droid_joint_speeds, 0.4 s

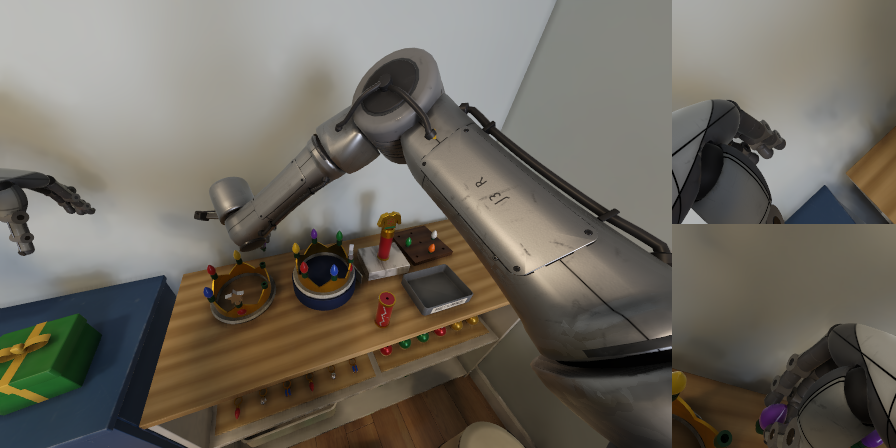R joints 116 13 -114 92 76 -59 119, 655 148 171, 0 -1 -100, 99 -15 0, 9, tips 16 37 134, 28 64 136, 7 60 134, -11 47 60. L joints 46 110 -37 123 89 -58 39, 546 487 341, 0 0 -100, -100 0 0, 104, tips 9 10 133, 25 -112 135, 6 -113 135, -11 -113 131. Torso joints 699. Base. Camera 141 -6 611, 79 -10 -61, -12 -99 0

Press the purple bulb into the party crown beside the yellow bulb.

[-0.13, -0.18, -0.07, -0.14, -0.09, 0.01, 0.13, 1.00, 0.000, 0.000, 0.000, -0.001, -0.001, -0.003, -0.001, 0.003, 0.001, 0.000, 0.000, 0.000, 0.00, 0.00, 0.00, 0.00, 0.00, 0.01, 0.00, 0.00, 0.000, 0.000, 0.000, 0.000, 0.000, 0.000, 0.000, 0.000, 0.000, 0.000, 0.000, 0.000, 0.002, 0.000, 0.000, 0.000]
